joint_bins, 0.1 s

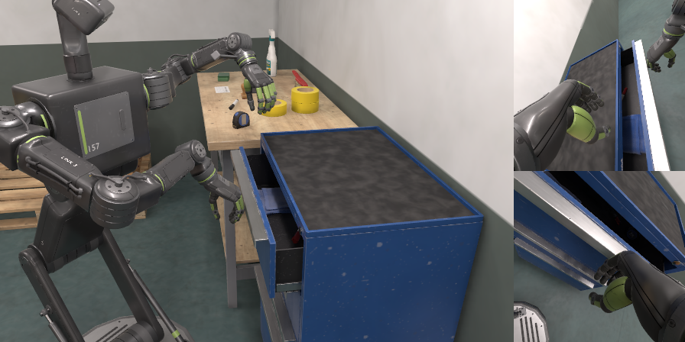R joints 71 -5 -95 99 -137 75 -115, 324 191 888, -8 -6 -100, 71 70 -10, 24, tips 15 27 124, 21 67 125, 4 66 125, -12 67 121, -28 70 109. L joints 98 127 -71 123 115 -75 -22, 238 466 1122, 8 -2 -100, -94 34 -8, 36, tips 15 -21 124, 21 -72 126, 4 -73 126, -12 -73 122, -27 -75 110. Torso joints 446. Camera 1061 -658 1560, -53 73 -43, 81 59 0

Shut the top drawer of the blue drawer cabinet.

129 123 129 116 131 123 122 71 128 128 128 128 128 128 128 128 128 128 128 128 128 128 128 128 128 128 128 128 128 128 95 128 128 128 128 128 128 128 128 128 128 128 128 128 128 128 128
